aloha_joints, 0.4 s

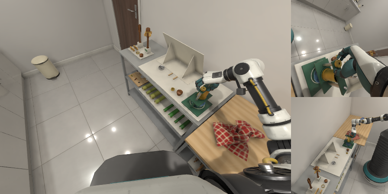R joints 15 56 106 82 -80 -54, 464 -390 220, 22 -10 -97, 41 91 0, 38, tips 15 20 125, 24 74 125, 6 74 125, -10 40 66, -22 39 59. Torso joints 410. Base. Camera 69 -13 705, 60 -6 -79, -10 -99 0
[0.260, 0.985, 1.843, 1.430, -1.390, -0.950, 0.40, 0.015, 0.020, 0.125, 0.024, 0.074, 0.125, 0.006, 0.074, 0.125, -0.010, 0.040, 0.066, -0.022, 0.039, 0.059, 0.410, 0.000, 0.000, 0.000]

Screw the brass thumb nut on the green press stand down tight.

[0.261, 0.985, 1.838, 1.430, -1.389, -0.953, 0.40, 0.015, 0.020, 0.125, 0.024, 0.074, 0.125, 0.007, 0.074, 0.126, -0.010, 0.040, 0.065, -0.022, 0.039, 0.059, 0.410, 0.000, 0.000, -0.001]
